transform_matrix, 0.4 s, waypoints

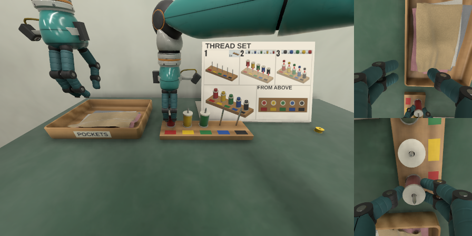R 529 43 64, 0 1 -100, -100 -4 0, 23, tips 0 -21 145, 12 19 146, -12 19 147. L 488 252 162, 1 -1 -100, 100 4 0, 44, tips 0 31 146, 12 -30 146, -12 -30 147. Base. Head 3 32. Camera 198 5 257, 85 5 -53, 5 -100 0
right matrix: 0.042 -0.999 0.001 0.529 -0.999 -0.042 0.011 0.043 -0.011 -0.001 -1.000 0.064; gripper: 0.023; thumb: 0.000 -0.021 0.145; index: 0.012 0.019 0.146; middle: -0.012 0.019 0.147
left matrix: -0.042 0.999 0.005 0.488 0.999 0.042 -0.011 0.252 -0.011 0.005 -1.000 0.162; gripper: 0.044; thumb: 0.000 0.031 0.146; index: 0.012 -0.030 0.146; middle: -0.012 -0.030 0.147
base: 0.000 0.000 0.000
head: 0.054 0.560

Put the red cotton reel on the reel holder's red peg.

right matrix: 0.043 -0.999 0.002 0.529 -0.999 -0.043 0.011 0.043 -0.011 -0.002 -1.000 0.064; gripper: 0.025; thumb: 0.000 -0.022 0.145; index: 0.012 0.021 0.146; middle: -0.012 0.021 0.147
left thumb: 0.000 0.032 0.146; index: 0.012 -0.031 0.146; middle: -0.012 -0.031 0.147
